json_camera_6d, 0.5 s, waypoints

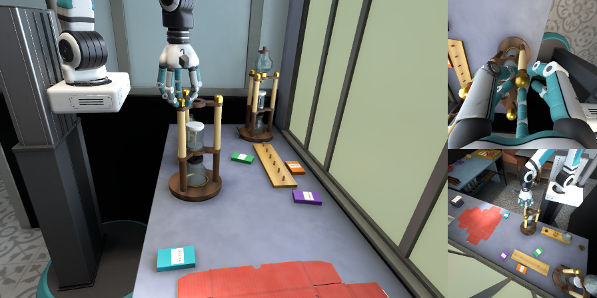R -123 -141 732, -4 90 44, -78 -30 54, 37, tips 0 -26 147, 26 -8 146, 15 21 146, -16 22 147, -25 -8 147. Base. Camera 531, 4 -90 -43
{"arm": {"position": [-0.123, -0.141, 0.732], "rotation": [-0.621, 0.322, -0.714, -0.783, -0.302, 0.545], "gripper": 0.037, "thumb": [0.000, -0.026, 0.147], "index": [0.026, -0.008, 0.146], "middle": [0.015, 0.021, 0.146], "ring": [-0.016, 0.022, 0.147], "little": [-0.025, -0.008, 0.147]}, "base": [0.000, 0.000, 0.000]}

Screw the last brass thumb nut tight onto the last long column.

{"arm": {"position": [-0.122, -0.140, 0.732], "rotation": [-0.769, 0.253, -0.587, -0.638, -0.361, 0.680], "gripper": 0.010, "thumb": [0.000, -0.015, 0.147], "index": [0.019, -0.006, 0.146], "middle": [0.010, 0.014, 0.147], "ring": [-0.011, 0.015, 0.147], "little": [-0.015, -0.005, 0.147]}, "base": [0.000, 0.000, 0.000]}
